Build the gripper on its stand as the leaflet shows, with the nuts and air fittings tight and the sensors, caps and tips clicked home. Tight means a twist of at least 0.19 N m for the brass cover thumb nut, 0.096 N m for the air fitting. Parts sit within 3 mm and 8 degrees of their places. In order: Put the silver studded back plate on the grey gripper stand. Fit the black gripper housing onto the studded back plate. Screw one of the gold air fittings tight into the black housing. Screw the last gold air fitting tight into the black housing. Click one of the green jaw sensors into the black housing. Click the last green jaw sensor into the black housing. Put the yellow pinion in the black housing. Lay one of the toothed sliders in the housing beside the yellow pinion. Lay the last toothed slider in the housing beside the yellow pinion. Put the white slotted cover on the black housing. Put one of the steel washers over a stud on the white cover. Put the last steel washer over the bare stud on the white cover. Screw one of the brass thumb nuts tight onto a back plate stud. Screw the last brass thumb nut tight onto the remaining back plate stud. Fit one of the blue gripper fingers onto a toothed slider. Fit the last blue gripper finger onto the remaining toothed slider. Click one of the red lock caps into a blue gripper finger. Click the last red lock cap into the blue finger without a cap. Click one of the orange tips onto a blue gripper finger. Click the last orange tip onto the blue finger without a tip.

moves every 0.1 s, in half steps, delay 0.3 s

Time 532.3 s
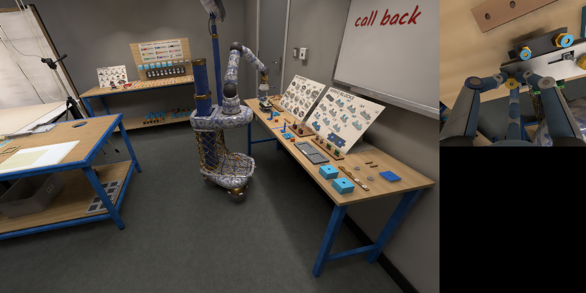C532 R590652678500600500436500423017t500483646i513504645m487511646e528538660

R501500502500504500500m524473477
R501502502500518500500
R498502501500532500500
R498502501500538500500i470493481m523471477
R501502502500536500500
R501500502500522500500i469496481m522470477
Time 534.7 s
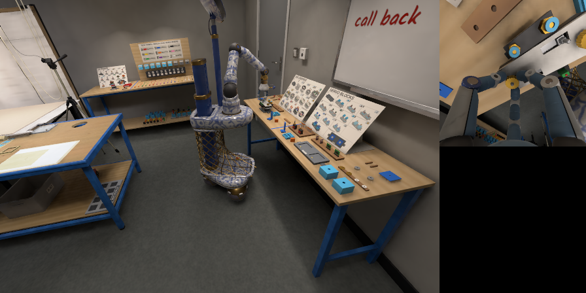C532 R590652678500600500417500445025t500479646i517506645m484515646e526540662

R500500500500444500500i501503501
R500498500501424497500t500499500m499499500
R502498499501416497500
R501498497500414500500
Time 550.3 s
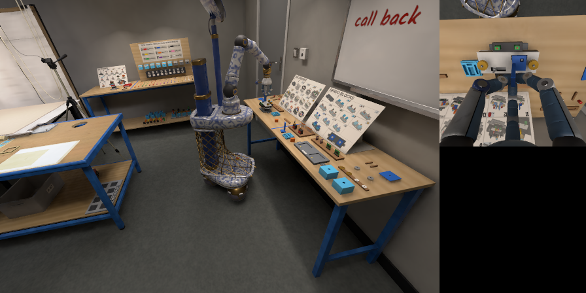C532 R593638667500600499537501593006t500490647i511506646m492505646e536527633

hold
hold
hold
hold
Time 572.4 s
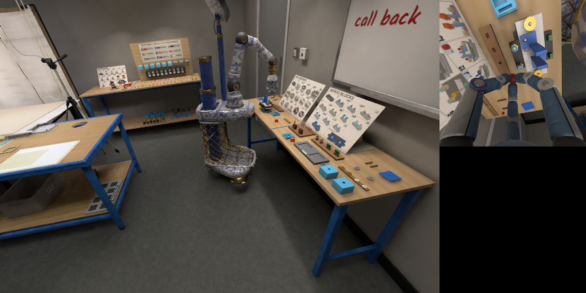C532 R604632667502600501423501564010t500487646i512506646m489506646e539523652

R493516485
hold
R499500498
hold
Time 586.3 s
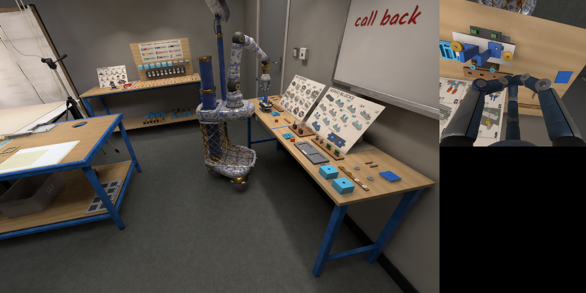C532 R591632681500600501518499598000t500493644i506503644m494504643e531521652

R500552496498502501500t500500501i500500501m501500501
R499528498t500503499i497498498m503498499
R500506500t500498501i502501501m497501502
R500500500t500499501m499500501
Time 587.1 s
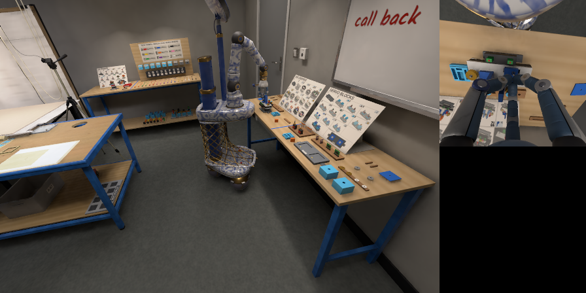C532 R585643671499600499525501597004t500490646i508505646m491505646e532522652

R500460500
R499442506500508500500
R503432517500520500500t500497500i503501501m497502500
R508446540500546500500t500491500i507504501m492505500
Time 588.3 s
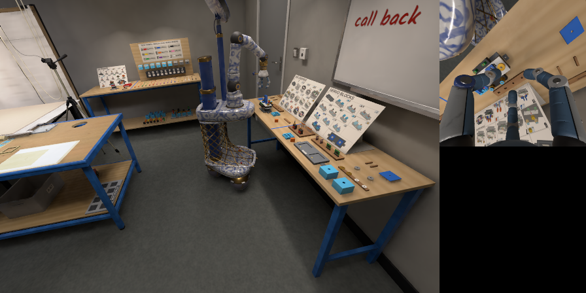C532 R590625692500600499590501544050t500466647i528516647m472516646e531521654

R504496530502536499500
R503496512502516499500
hold
hold
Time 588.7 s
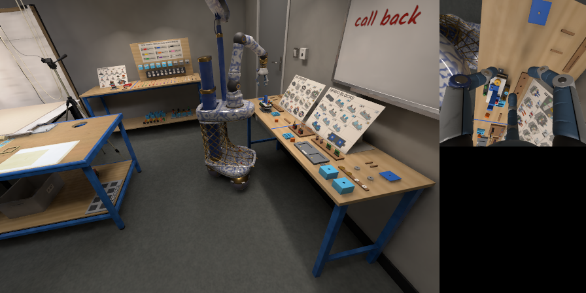C532 R593624706500600499599500490060t500462647i533519647m467519646e536523660

hold
hold
R500500500
hold
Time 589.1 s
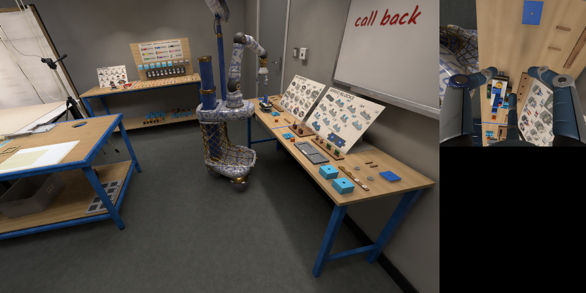C532 R593623707500600500599500483061t500462647i533519647m467519646e536523661

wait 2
R486500508500488500500t500495500i505503500m495503500
R472500519500474500500t500489500i510506500m491506500
R451500535500454500500t500484500i514508500m487508500
R432500546500434500500t500484500i514508500m486508500
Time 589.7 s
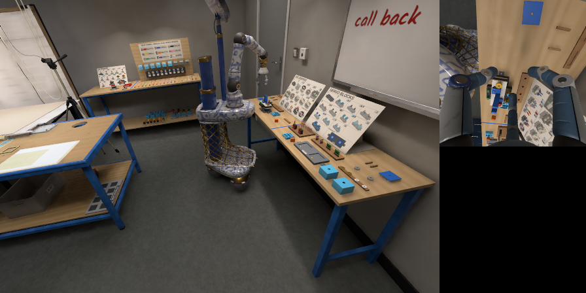C532 R593623707500600500599500483061t500462647i533519647m467519646e536523661

R419498555500420500500
R413498561500416500500
R409500563500414500500
R409500563500412500500
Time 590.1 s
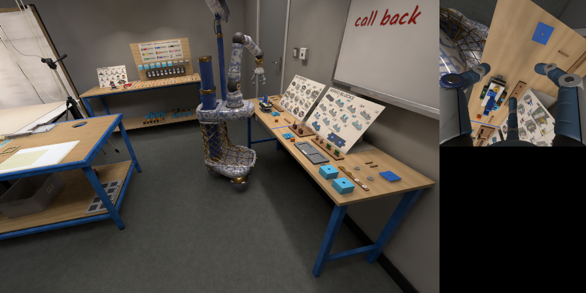C532 R583623715500600500598500517091t500446647i546526647m455526647e533523661

R409500563501412502500
R411500562501414502500e492506529
R411498562501414502500
R409500563500414500500
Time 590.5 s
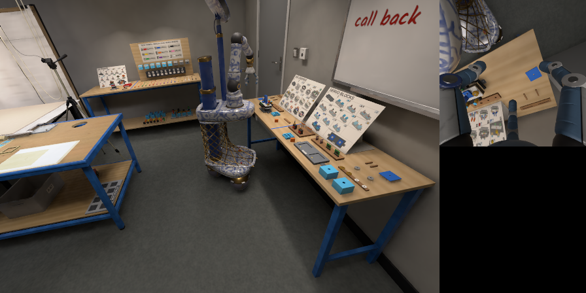C532 R564623729501600500567500574101t500441647i551529647m449529647e531523663

R411500562500414500500
R411500562501412502500
R408498561501412502500
R411498562501414502500
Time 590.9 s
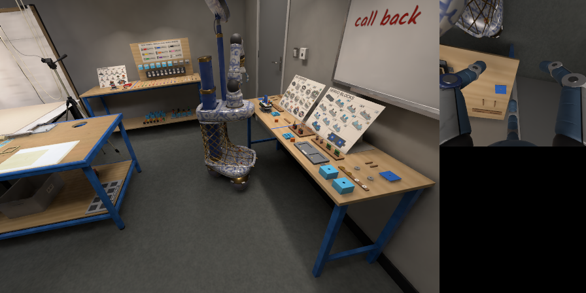C532 R544623743501600500506500600102t500441647i551529647m449529646e530525671

R418500557501420502500
R428500551503430501500
R448498537503448501500
R466498521502468499500
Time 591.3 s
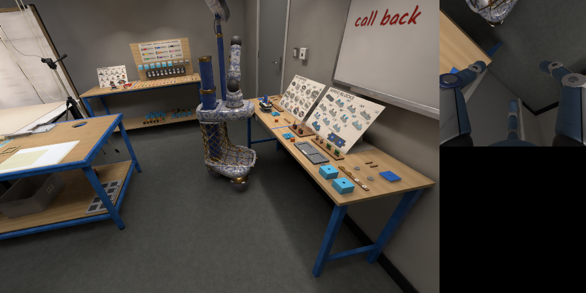C532 R524623758500600499442501582102t500441647i551529647m449529646e530529682

R483500510501486502500
R495500503501496502500
hold
hold
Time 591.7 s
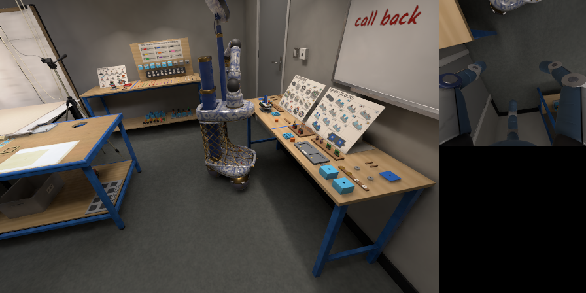C532 R512623766501600500414501552102t500441647i551529647m449529646e530534691

hold
hold
hold
hold
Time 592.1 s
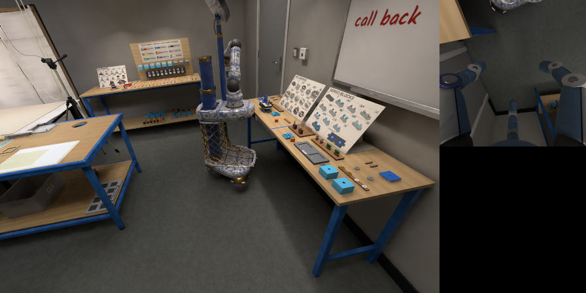C532 R511623767500600500413500550102t500441647i551529647m449529646e530534691

R500500500500482500500
R500500500500458500500
R502500499500432500500
R502500499502414499500
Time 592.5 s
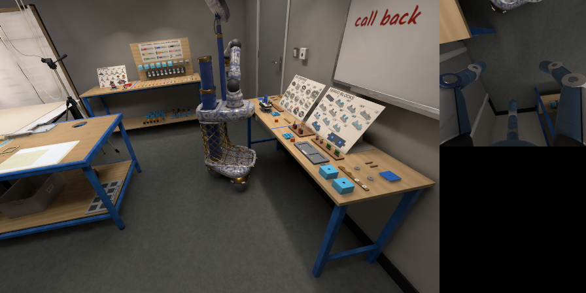C532 R512623767500600500413500549102t500441647i551529647m449529646e530534691

R500500500502404499500
R499500498499402498500e514506503
R500500500499402498500
R500498500500400500500
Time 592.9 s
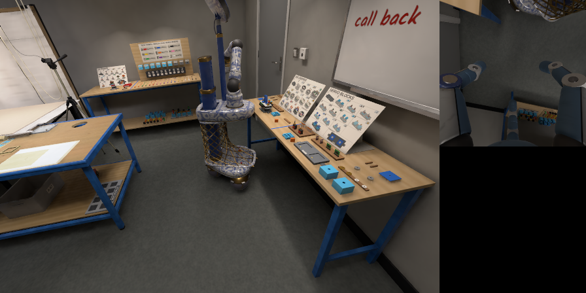C532 R512623767500600500400500495102t500441647i551529647m449529646e533535692

R502498499500402500500
R502500499500408500500
R500500500502428499500
R500500500500452500500
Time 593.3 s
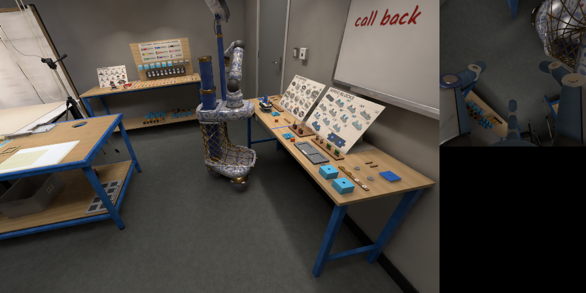C532 R512623767500600500431500428102t500441647i551529647m449529646e537537693

R499500498500476500500
R499500498500492500500
hold
hold
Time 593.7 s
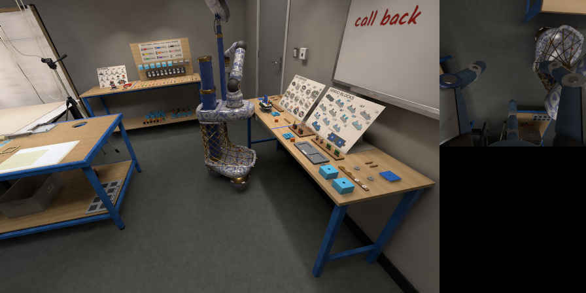C532 R512623767500600500473500404102t500441647i551529647m449529646e541539694

hold
hold
hold
B498499500
B491496500
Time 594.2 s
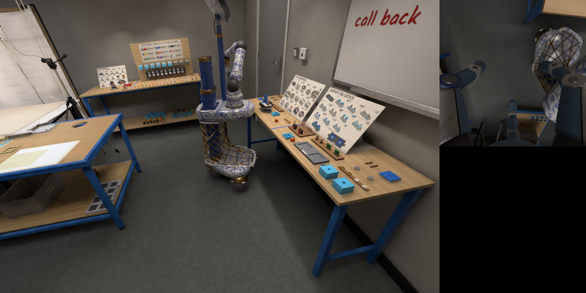C532 R512623767500600500474500403102t500441647i551529647m449529646e542539694

B482493500
B473489500
B465485500
B458482500
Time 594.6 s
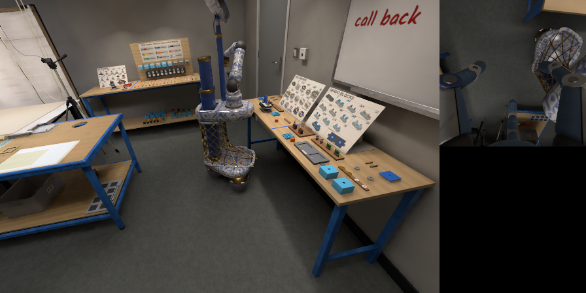C532 R509623766500600500474500403102t500441647i551529647m449529646e540539693

B451480500
B445478500
B441476500
B439474499
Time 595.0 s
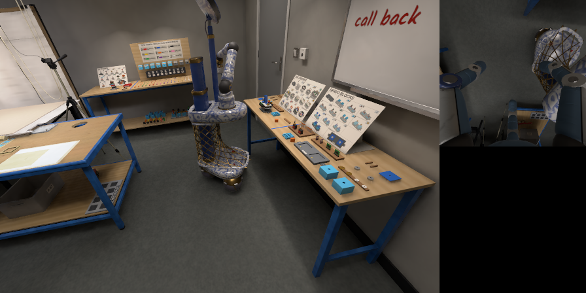C532 R491623763500600500474500403102t500441647i551529647m449529646e524539690

B439474499
B439475500
B441476500
B444477500
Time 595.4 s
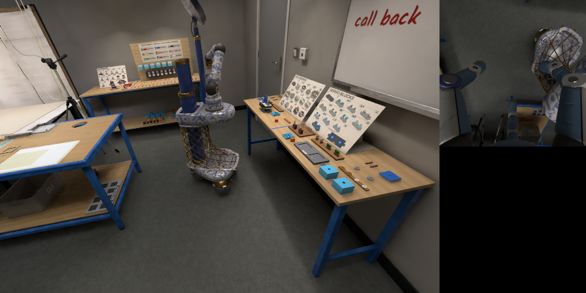C532 R463623758500600500474500404102t500441647i551529647m449529646e497539686

B449479500
B456482500
B464485500
B472488500
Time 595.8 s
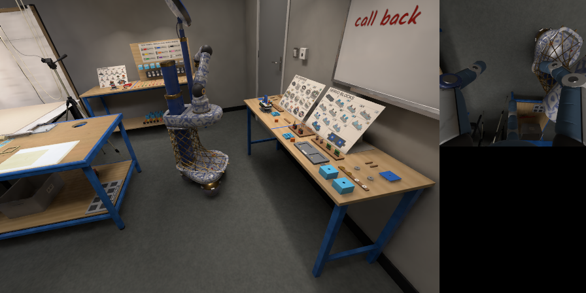C532 R436623753500600500474500404102t500441647i551529647m449529646e469539681

B480492500
B490496500
hold
hold
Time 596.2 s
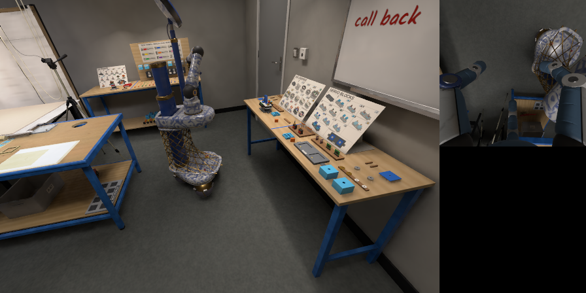C532 R421623750500600500474500404102t500441647i551529647m449529646e452539678

hold
hold
R500502500
R500510500e500512500
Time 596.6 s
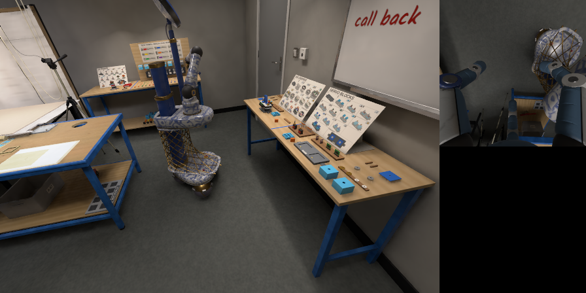C532 R419623750500600500474500404102t500441647i551529647m449529646e449539677

R500522500e500524500
R502532499e499534498
R500540500e500540500
R500548500e501544502
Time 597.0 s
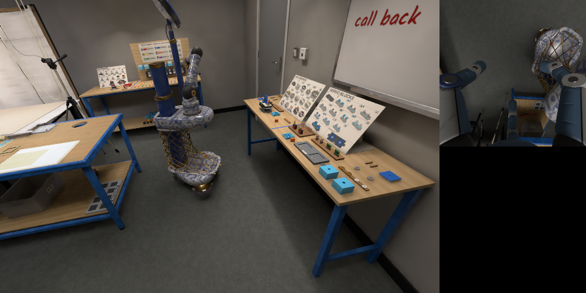C532 R419625750500600500474500404102t500441647i551529647m449529646e449540677

R500550500e501544502
R500548500e501542502
R500540500e500540500
R500538500e499540498
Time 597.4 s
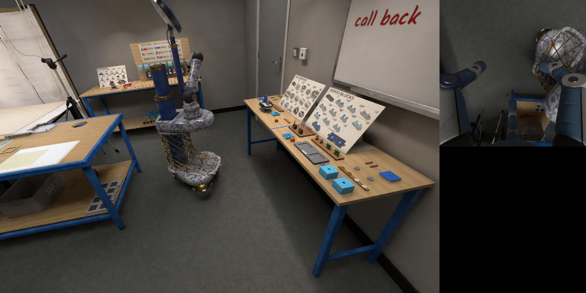C532 R419635750500600500474500404102t500441647i551529647m449529646e449548677

R500538500e500542500
R500540500e500542500
R500542500e500542500
R499542498e500542500
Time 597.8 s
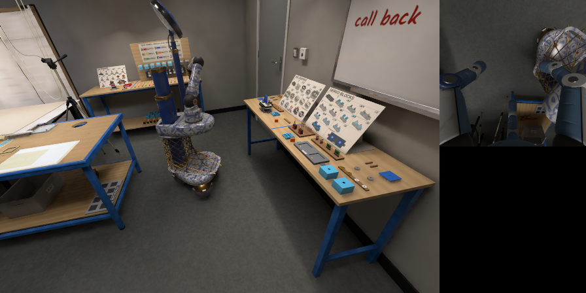C532 R419645750500600500474500404102t500441647i551529647m449529646e449558678

R499542498e500542500
R500540500e500542500
R500542500e500542500
R500540500e500542500
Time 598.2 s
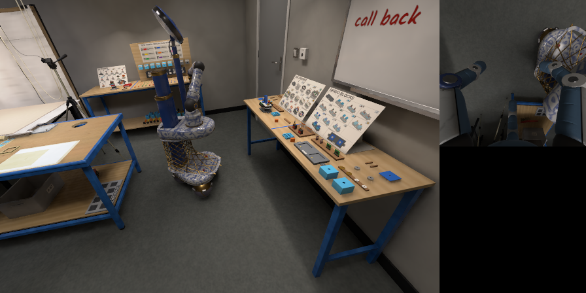C532 R419654750500600500474500404102t500441647i551529647m449529646e449567678

R500540500e500542500
R500540500e500542500
R500542500e500542500
R500538500e499540498
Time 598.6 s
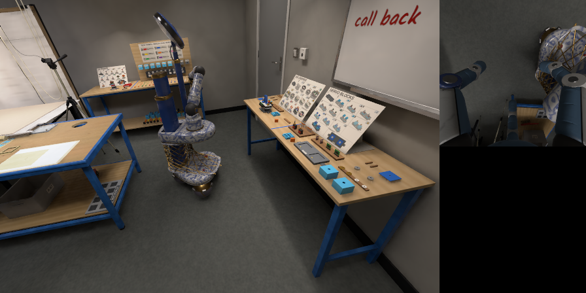C532 R419663750500600500474500404102t500441647i551529647m449529646e449576678

R500528500e498538497
R500516500e500526496
R502508499
hold
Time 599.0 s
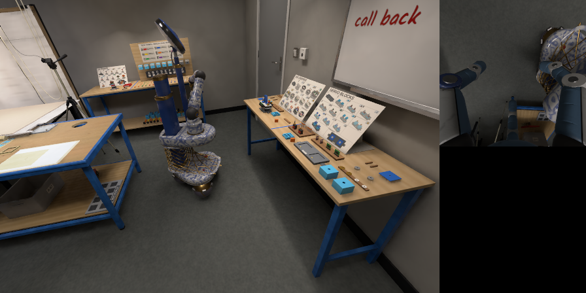C532 R419672750500600500474500404102t500441647i551529647m449529646e449586678

hold
hold
R499500498
hold
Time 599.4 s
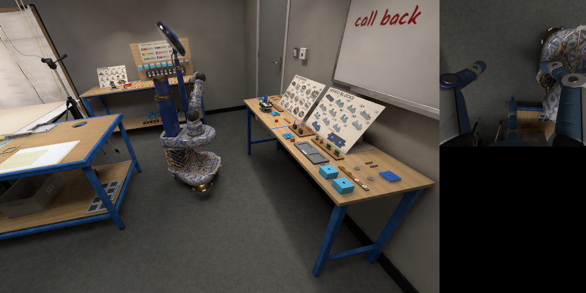C532 R420673750500600500474500404102t500441647i551529647m449529646e449589677

R502500499500502500500t500498500i502501500m498501500
R516502492500510500500t500492500i507504500m493504500
R534504484500522500500t500487500i511507500m489507500
R562508471500540500500t500483500i514508500m486508500
R588512460500556500500t500488500i512507500m488507500
R606512451500568500500
